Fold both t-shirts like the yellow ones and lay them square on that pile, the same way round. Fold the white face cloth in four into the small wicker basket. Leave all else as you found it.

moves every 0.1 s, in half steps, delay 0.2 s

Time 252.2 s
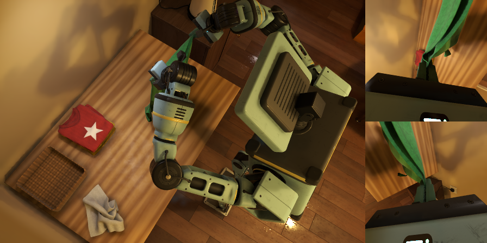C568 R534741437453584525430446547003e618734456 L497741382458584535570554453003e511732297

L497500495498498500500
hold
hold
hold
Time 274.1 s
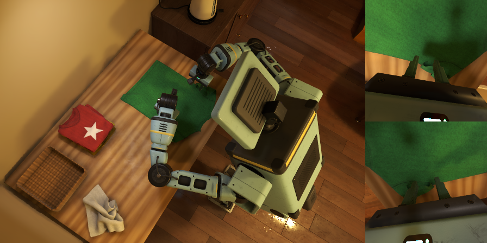C568 R554840432491600498417494556043e623805472 L514840387499600509582506444037e509807309

R515520485500500492500 L516520493493500497500e500496502
R508518489 L509520498496500499496e500496502
R505520493500500498500 L506520499e499496496
R503524496 L504522501e499500494
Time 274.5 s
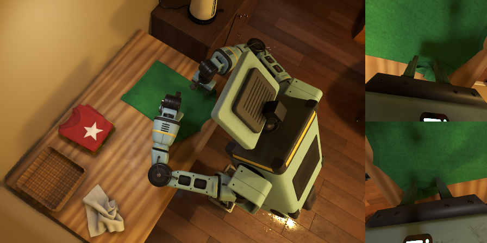C568 R559844427497600497417499556048e623807471 L519844385502600504583501444040e509807309

R503526496 L504524501
R503526496 L502526500
R500524498 L502526500
R500516498 L500516500
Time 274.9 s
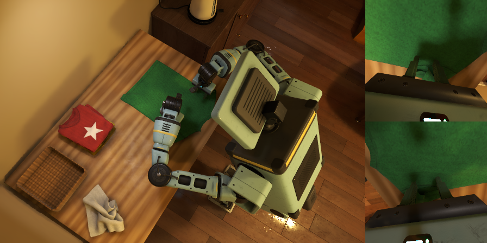C568 R559849426498600497417500556048e623809471 L520849385502600503583501444036e509808309

L500506500
R500500500
hold
hold
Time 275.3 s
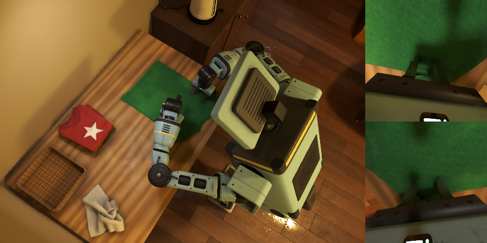C568 R560853426498600497417500556048e623811471 L520853385502600503583500444036e510809309

hold
R498500502 L498498502
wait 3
R501500504500500500503 L494500499
R502500509500500500506 L486500497
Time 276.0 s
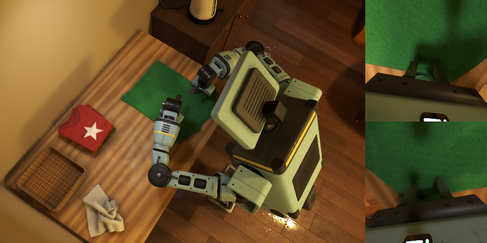C568 R559853426498600497417500556048e623811471 L520853385502600503583500444036e510809309

R506500513 L483500495
R507500516 L485500491
R509500518 L487500485
R512500523 L486500479
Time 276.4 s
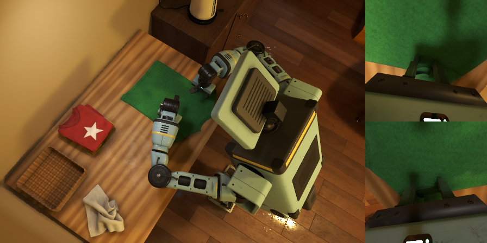C568 R560853428498600497417500556054e624811472 L517852384502600503583500444036e509809308

R513500527 L484500475
R515500529 L483500472
R518500532 L480500468
R520500534 L480500466
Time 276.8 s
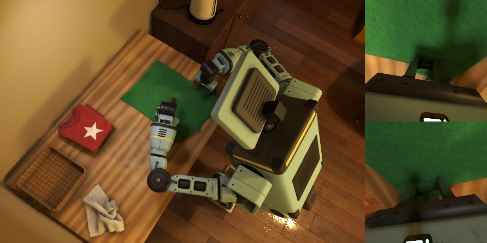C568 R563853433498600497417500556054e629811474 L514852380502600503583501444036e509809304

R518500532 L482500468
R516500532 L481500470
R517500530498500500500 L481502470500500498500
R517500530496500501500 L483502470503500496500
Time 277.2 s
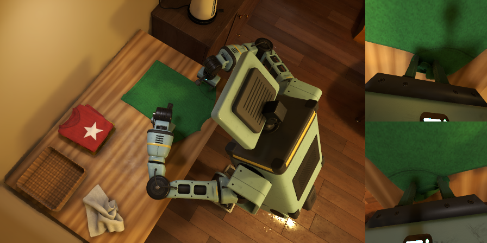C568 R567853440498600497417500556054e635810476 L510852373502600503583501444036e508809296

R515500527495500503500 L485500471
R515500529 L487498471502500498500
R515500529496500501500 L487500471505500497500
R513500527495500503500 L488500469e504492460
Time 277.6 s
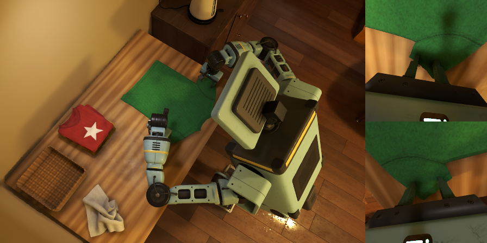C568 R570853446496600495417500556054e642810478 L506852366503600505583500444036e508809289

R515500527495500503500e531492508 L488500469503500496500
R515500527 L490500469505500497500
R513500527498500502500 L490500469
R515500527495502503500 L490500469502500498500
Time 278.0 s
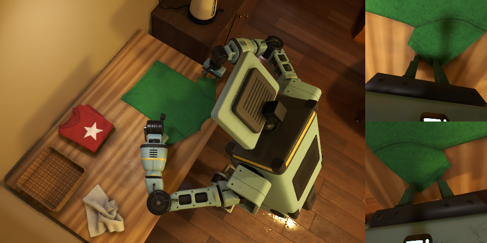C568 R574853453495600492417500556054e649810480 L504852360506600508583500444036e509808282

R515500527495500503500 L490500469503500496500
R514498525496500501500 L492498470505500497500
R507484518498500502500 L491484482
R500468510 L493470495
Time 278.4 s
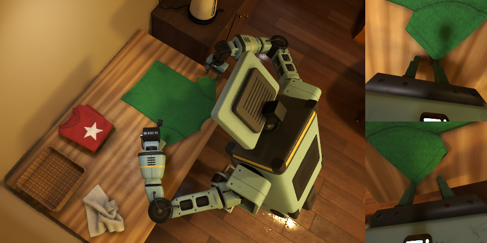C568 R577853458493599489417500556054e655809481 L501852353508599511583500444036e511808274

R495462505 L494462501
R495464503 L494462501
R495462503 L492462500
R495462505 L494462501
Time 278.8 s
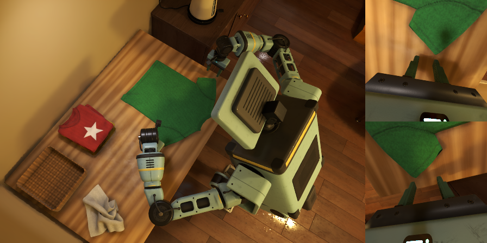C568 R577846461492599488417500556054e656807481 L500846352508599512583500444036e511806272

R495462505 L494464501
R497466504 L494466501
R498480502 L496480501
hold
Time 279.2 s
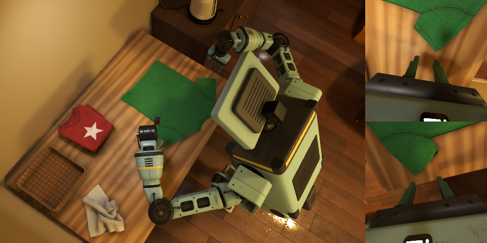C568 R576838461492599488417500556054e654804481 L498838352508599512583500444036e510804274

L500500500
hold
R496500499 L502500502500498500500
R477500494500496500500e476492497 L511500514498494500500
R458500488502490498500 L521500526498490500505
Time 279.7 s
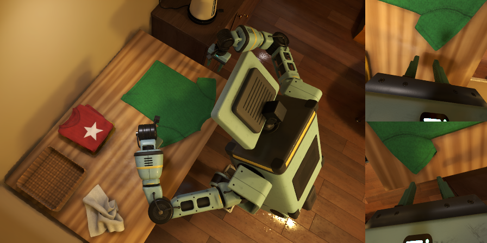C568 R576836462492599488417500556054e653803481 L498836352508599512583500444036e510803274

R446502486502486498500 L526502534498488500500e493492527
R442502485502486500500 L528502536498486502500e494496531
R426502480504482501500 L538502546498482502500e492500541
R411504475506476501500 L546504556496476501500e492500553
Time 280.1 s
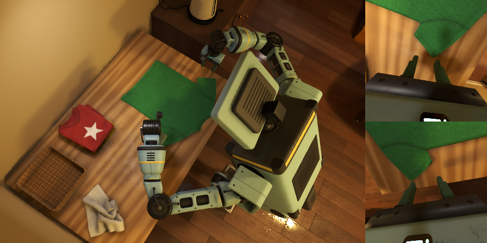C568 R566837459494599489413500549054e645802480 L503836358507599511587499450041e509802278

R405508474506474499500 L546508558496474499500
R409508476504474499503 L544506555496474499500
R415510476504474501500 L543510551496474501505
R421510479506474501495 L540508548496474501504
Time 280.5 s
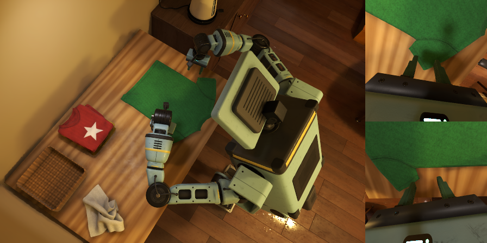C568 R548838455497600491406500534054e626801474 L512837369505600509594499466041e508802289

R428512480506474501500 L538510544496474501500
R434512483506474501500 L533512541496474501500
R443512487506474501500 L528514536496476501500
R449512488506474501500 L525514531496476499503e505498540
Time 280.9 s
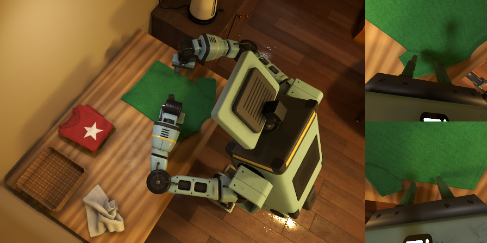C568 R531840450498600494401499514051e609800463 L521840379502600505599499486045e508803302

R457514490504474501500 L522514525496474499500
R465514491504474499500 L519514520496474501500
R474514495506476499503 L513516515496474501500
R482516497504478501500 L508516510496476501500
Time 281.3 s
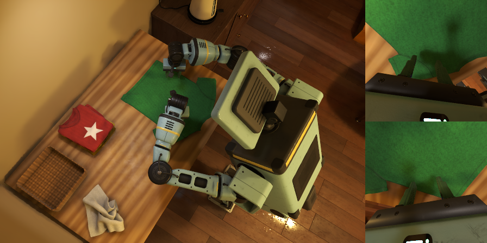C568 R521843448500600497400500495051e599798453 L526843385501600502600499505048e509803311

R490522498502484500500 L505520507498486500500
R494526499502494500500 L505526505500496500505
R496530499502500500503 L503532505
R496534499500500500503 L502532502
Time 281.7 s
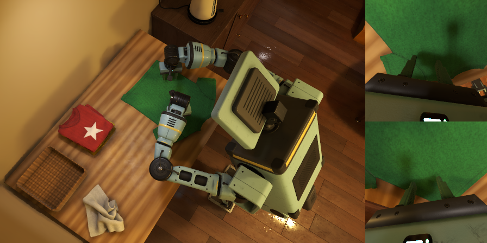C568 R518847447501600500402500481051e594799448 L528847387500600500598500519048e510805315

R498528500500500500496 L502528500500500500497
R498520500 L500520500
R500510500
hold
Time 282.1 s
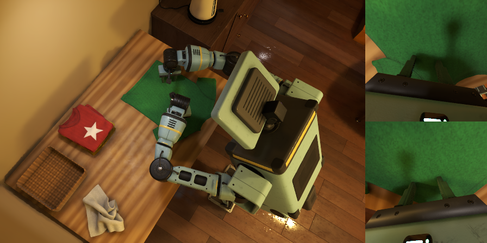C568 R517853447500600500402501481051e594802447 L528853388500600500598500519050e511809315

L500504502
hold
hold
R504506501498504500500 L496502499500504500500
R510506502500508500500 L492502498500508500500
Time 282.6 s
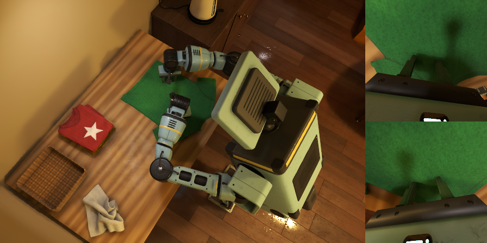C568 R517853447500600500402500481050e594803447 L528853388500600500598500519050e511809315

R514506503500510498500 L490504498500510500500
R514506503500512498500 L488504498500510500500
R516506503498514498500 L486504497500512500500
R518506503498514498500e515500519 L484504499500514500500
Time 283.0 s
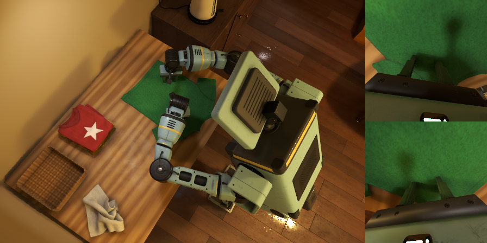C568 R518853447499600500401499487051e595803449 L527853388500600500599500513050e511809314

R518506503500514498500 L484504499498516500500
R520506504500516498500 L482504499498516500500
R522506502500518498500 L482504501500518500500
R522506500500520498500 L480504500500518500500
